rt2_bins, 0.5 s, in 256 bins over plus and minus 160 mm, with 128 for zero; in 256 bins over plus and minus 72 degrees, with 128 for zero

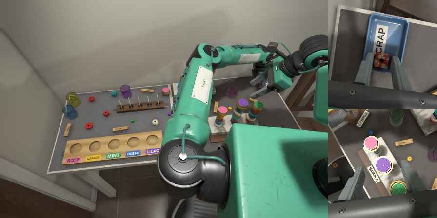R 440 13 269, 6 49 -87, 99 -13 0, 61. L 716 -138 42, 10 -36 -93, -97 -26 0, 29. Base. Camera -59 250 788, 57 13 -81, 15 -99 -4

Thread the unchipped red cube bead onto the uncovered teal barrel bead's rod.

0 128 128 128 128 128 128 115 106 185 178 128 128 128 154 128 128 128
